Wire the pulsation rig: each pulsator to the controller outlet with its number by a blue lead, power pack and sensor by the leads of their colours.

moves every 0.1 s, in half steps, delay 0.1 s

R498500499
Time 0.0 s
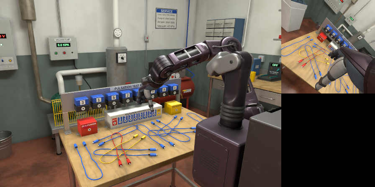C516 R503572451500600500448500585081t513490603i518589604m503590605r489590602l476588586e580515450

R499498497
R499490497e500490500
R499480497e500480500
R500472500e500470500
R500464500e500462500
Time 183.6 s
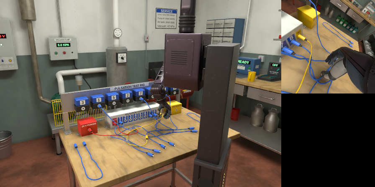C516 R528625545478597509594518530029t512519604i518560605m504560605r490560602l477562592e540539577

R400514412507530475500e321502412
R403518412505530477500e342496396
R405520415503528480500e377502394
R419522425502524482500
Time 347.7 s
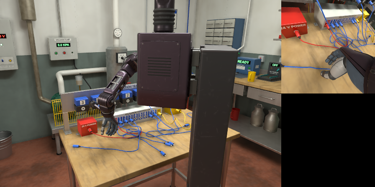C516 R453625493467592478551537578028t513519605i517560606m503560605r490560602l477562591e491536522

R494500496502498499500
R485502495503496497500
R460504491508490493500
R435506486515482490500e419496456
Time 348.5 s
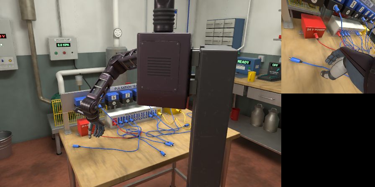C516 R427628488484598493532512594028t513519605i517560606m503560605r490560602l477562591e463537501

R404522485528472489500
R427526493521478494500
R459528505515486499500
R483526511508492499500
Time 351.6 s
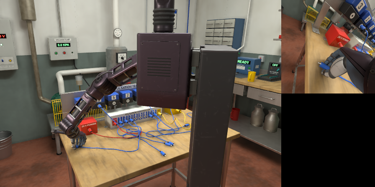C516 R413644495493599507517494598013t512524605i517549606m503550606r490552602l477553592e459555479

Rt500503499i500493499m500499499r500495500l500495500
Rt501508497i500496498m500498498r500492500l500493500
Rt501516495i500494497m500497498
R502502499t502523492i500492496m500495498
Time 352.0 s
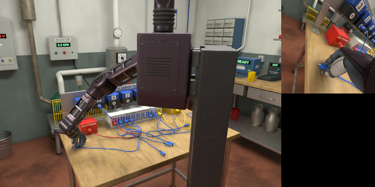C516 R413644495493599507517494598011t512524605i517546606m503548605r490544603l477546592e459555479

Ri499490496r500497498
R502500499r500496498l500499500
R501496497m501495498
R502488499500502500500r501498499
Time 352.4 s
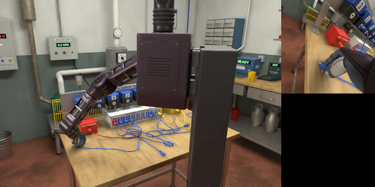C516 R413644495493599508517494598009t513526605i517548606m503547605r489542602l477543592e459555479

R503474501498504501500r501498499
R507460508491510504500
R515448516481520505500
R523440526469530509500
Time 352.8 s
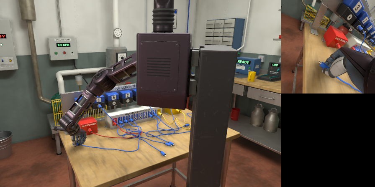C516 R414639496491600503523499597009t514527605i517548606m504548605r489542602l477543592e459547488

R527436532463540516500
R533434537463548520500
R536428540467556521500
R538426539477558517500
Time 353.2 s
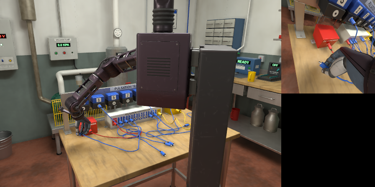C516 R419625503477596483549526583009t514527605i517548606m504548605r489543602l477543592e470535509

R537422542488560513500
R531430542494556507500e541454540
R521444543499546503500e524460523
R509462540500532500500e511472511
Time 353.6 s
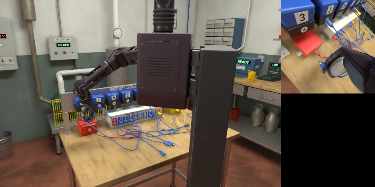C516 R426610512463592488575538554009t514527605i517548606m504548605r489543602l477543592e479525518

R499480530500518500500e503482503
R495492521e497490499
R495498510502502499500
R497500503
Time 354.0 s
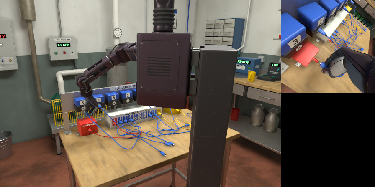C516 R425606519461592492581538545009t514527605i517548606m504548605r489543602l477543592e479522518

hold
R501498497
hold
hold
R500498504500498500500
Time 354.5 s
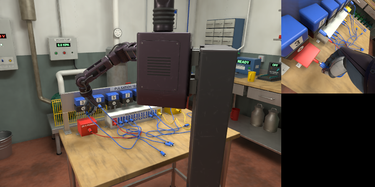C516 R425607519462592493581537545009t514527605i517548606m504548605r489543602l477543592e479523518

R496498512
R488500524500496500500
R481500535500492500500
R479500542500490500500
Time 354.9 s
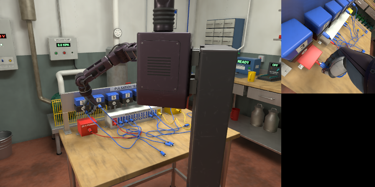C516 R422607525462592491579537548009t514527605i517548606m504548605r489543602l477543592e478524517

R478500545501490502500
R482500537501494502500
R486498526500496500500
R490498519
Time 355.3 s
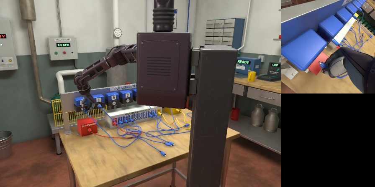C516 R418607533463592489577538552009t514527605i517548606m504548605r489543602l477543592e475526515

R492498512
R497498508
R498498505
hold
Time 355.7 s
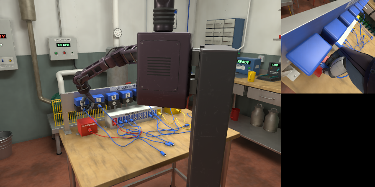C516 R417607535463592488577538552009t513527604i516548606m504548605r489543602l477543592e474527514

hold
R499498503
Rt503529487i500483492m500492496r501497499l500499500
R498498505t505538480i500478489m500489495r501495498
R497498508t505538479i500477489
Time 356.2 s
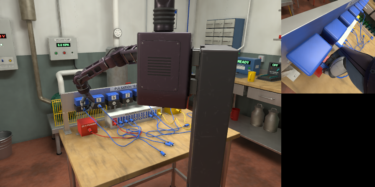C516 R417607535463592488577538552008t513527604i516548606m503547605r490542602l477542592e474527514

R493498509t505538478
R492498512t506539477i500476488m502488494l500499500
R490498514t506539478
R489498517
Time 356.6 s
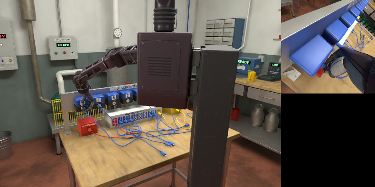C516 R416607536463592488577537552007t512528604i516549606m503547606r490542602l477541592e472528513

R488498519
R486498520
R489500515
R491498516
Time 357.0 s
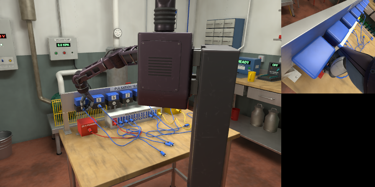C516 R416607537463592488577537552007t511528604i516549606m503548606r489543603l477541592e471529511

hold
R492500518
R495500510
R501500502
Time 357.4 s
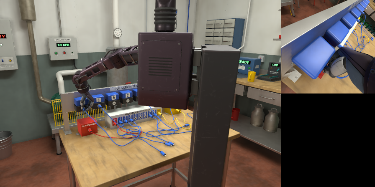C516 R416607537463592488576537552007t512528604i516548606m503548606r489543603l477541592e472529512

R504500494
R508498488
R508498488
hold
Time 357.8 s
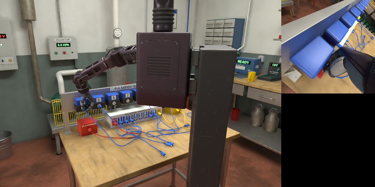C516 R416607536462592489576538552007t514528604i517548606m503547606r490542602l477541592e474527514

hold
hold
R503496497500500500500
hold
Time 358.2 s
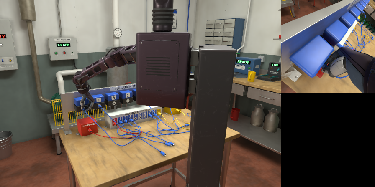C516 R416607536462592489576538553007t514528605i517548606m503547606r490542602l477541592e474527514

hold
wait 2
R503498497
hold
hold
